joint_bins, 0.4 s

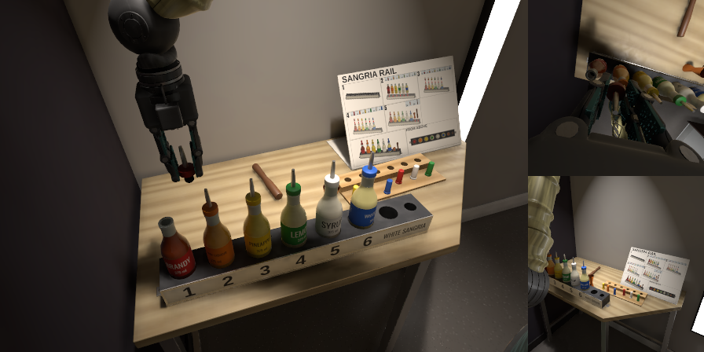R joints 143 -4 43 95 -26 -56 71, 668 167 314, 0 -1 -100, -31 -95 0, 28. Torso joints 603. Camera 208 276 623, 68 -40 -61, -55 -84 -6

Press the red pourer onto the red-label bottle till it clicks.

116 108 130 113 131 134 134 0 128
